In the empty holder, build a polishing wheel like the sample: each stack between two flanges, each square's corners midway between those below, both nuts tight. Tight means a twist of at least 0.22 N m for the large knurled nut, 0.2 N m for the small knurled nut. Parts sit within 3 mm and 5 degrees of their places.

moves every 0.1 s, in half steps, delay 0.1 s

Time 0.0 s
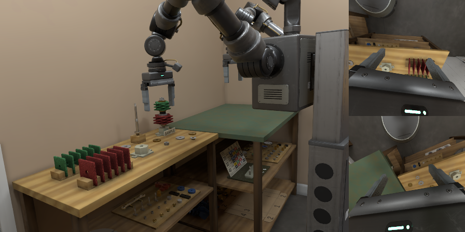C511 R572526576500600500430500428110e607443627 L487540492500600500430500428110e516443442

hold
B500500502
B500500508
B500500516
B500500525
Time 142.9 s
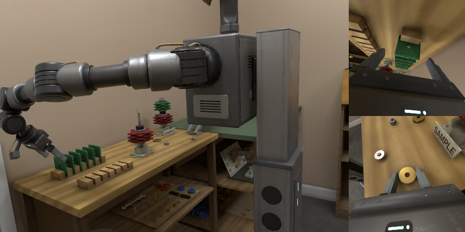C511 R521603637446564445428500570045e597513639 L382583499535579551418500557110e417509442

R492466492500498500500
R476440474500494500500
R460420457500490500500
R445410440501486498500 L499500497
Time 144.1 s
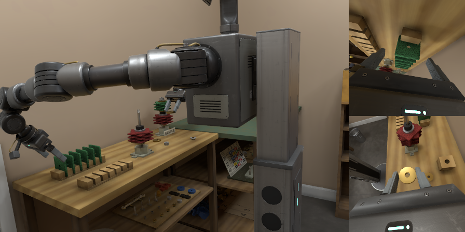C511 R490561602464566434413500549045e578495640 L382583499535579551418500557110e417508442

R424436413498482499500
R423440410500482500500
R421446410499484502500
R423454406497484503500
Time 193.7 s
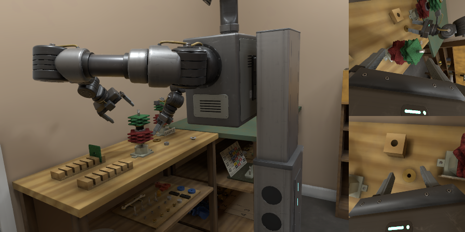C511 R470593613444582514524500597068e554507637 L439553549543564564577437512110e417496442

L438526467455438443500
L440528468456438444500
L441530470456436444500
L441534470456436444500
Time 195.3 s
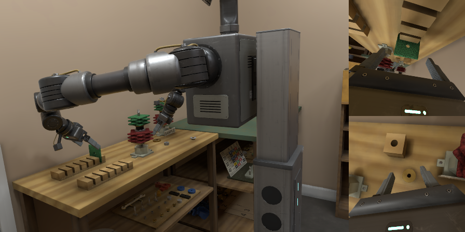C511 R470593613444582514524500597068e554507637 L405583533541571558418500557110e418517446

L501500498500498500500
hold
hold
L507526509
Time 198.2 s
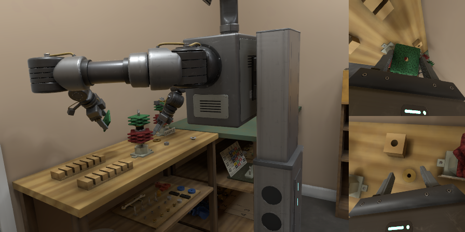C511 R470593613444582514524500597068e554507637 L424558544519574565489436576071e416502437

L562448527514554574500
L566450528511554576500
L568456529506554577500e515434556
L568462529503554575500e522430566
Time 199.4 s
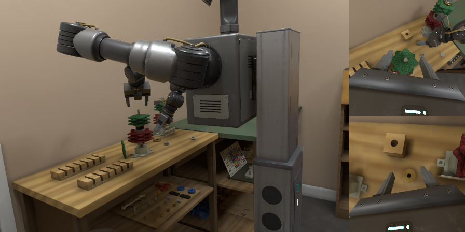C511 R470593613444582514524500597068e554507637 L456546561486571569598500519071e426479469

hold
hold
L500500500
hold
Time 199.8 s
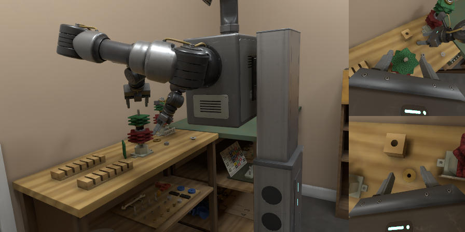C511 R470593613444582514524500597068e554507637 L456546561486571569598500519071e425479469

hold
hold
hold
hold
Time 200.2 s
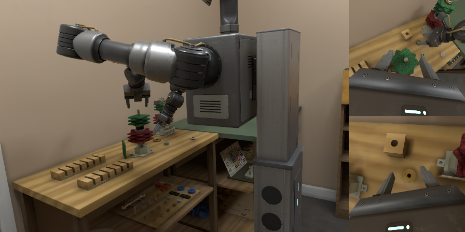C511 R470593613444582514524500597068e554507637 L456546561486571569598500519071e425479469

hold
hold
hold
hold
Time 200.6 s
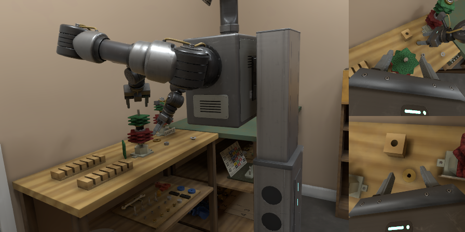C511 R470593613444582514524500597068e554507637 L456546561486571569598500519071e425479469

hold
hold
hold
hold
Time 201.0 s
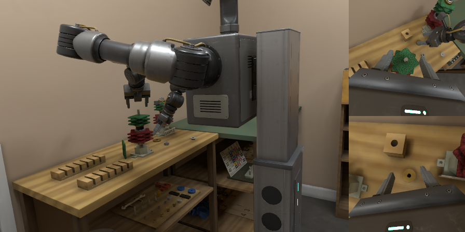C511 R470593613444582514524500597068e554507637 L456546561486571569598500519071e425479469

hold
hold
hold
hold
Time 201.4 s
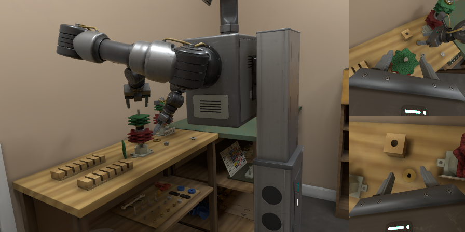C511 R470593613444582514524500597068e554507637 L456546561486571569598500519071e425479469

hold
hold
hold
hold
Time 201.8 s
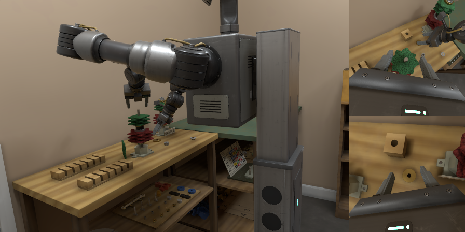C511 R470593613444582514524500597068e554507637 L456546561486571569598500519071e425479469

L488506497500498496539
L476512494499492487500
L464514489495482465500
L458512486491472446500
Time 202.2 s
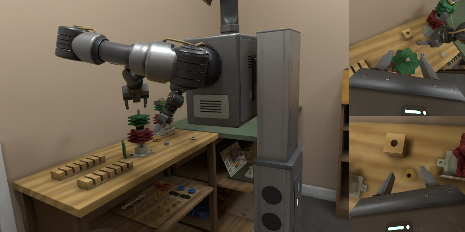C511 R470593613444582514524500597068e554507637 L453548560489573568597492524077e423483464

L452514484486466435500e481526453
L452518484484462432500
L453524482476458433500
L455532483471458435500
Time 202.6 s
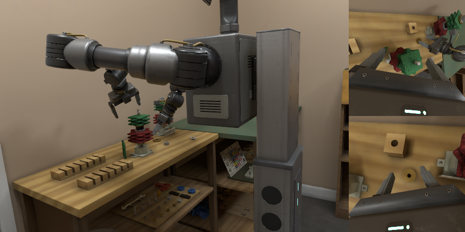C511 R470593613444582514524500597068e554507637 L443552556509580559573454550110e419489456

L459538484468456438500
L465546485466456442500
L471552487461456444500
L477556488458456447500
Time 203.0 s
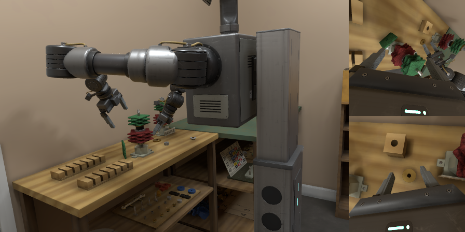C511 R470593613444582514524500597068e554507637 L434561553531584546527446580110e420497461

L482558490452456449500
L489562491449456452500
L498562495450460459500
L503560497453466467500e548522595
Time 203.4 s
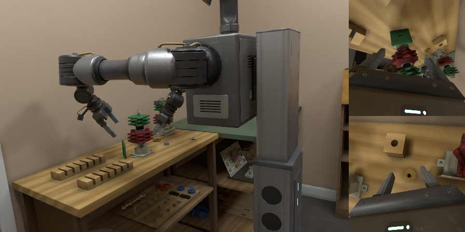C511 R470593613444582514524500597068e554507637 L431572551548582531486472595110e423502473

L506548501469478480500e537514566
L507536503486490492500
L506526501
L505520498
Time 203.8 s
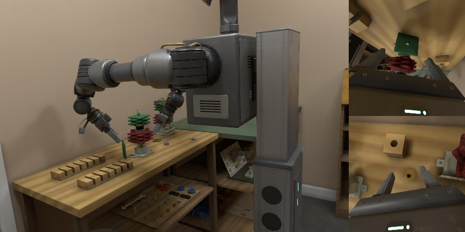C511 R470593613444582514524500597068e554507637 L432583551558579521466499594110e431507488

hold
hold
hold
hold
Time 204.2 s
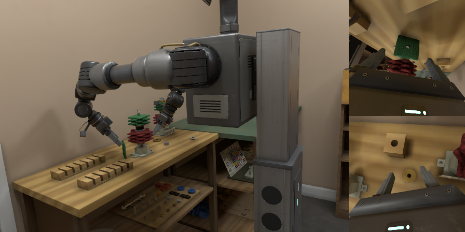C511 R470593613444582514524500597068e554507637 L433585551558579521466500594110e431508488

L507526503500502500500
L515552506499506502500
L517552507499506502500
L512536507
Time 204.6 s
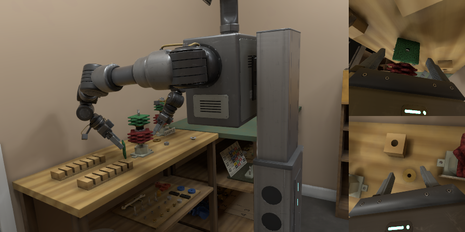C511 R470593613444582514524500597068e554507637 L435592552558579519469500595110e434513491

L507524503
L504514500500500500461
L503506499
L502504501
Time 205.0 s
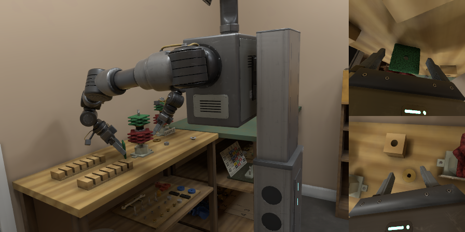C511 R470593613444582514524500597068e554507637 L437597552558579519470500595100e435516492

hold
hold
hold
hold
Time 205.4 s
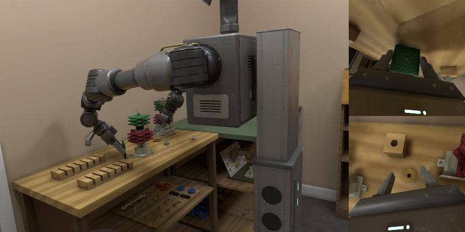C511 R470593613444582514524500597068e554507637 L437597553558579519470500595072e435516492

hold
hold
L494486498
L486470496502502501500
L475444493514510508500
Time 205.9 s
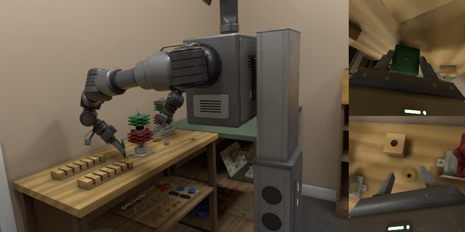C511 R470593613444582514524500597068e554507637 L436595552558579519470500595071e435515492

L469422491528518516500
L467410490543526527500
L473408493550534535500
L482408497552538542500
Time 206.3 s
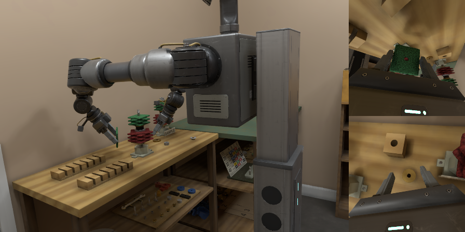C511 R470593613444582514524500597068e554507637 L429579551549582530487473595071e426505478

L494408499550538545500
L506410501547538548500
L517414501544538549500
L529420504541538552500e495454441
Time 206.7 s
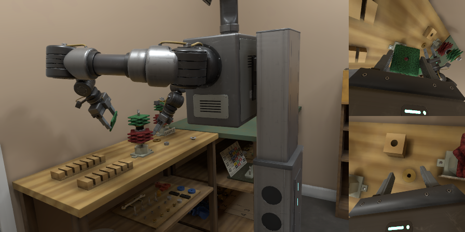C511 R470593613444582514524500597068e554507637 L429559551531582548528444578071e419495458

L537426505537536555500e500454454
L549434508531534559500e504456471
L557446509529532560500e507464490
L564456514525532563500e509464508
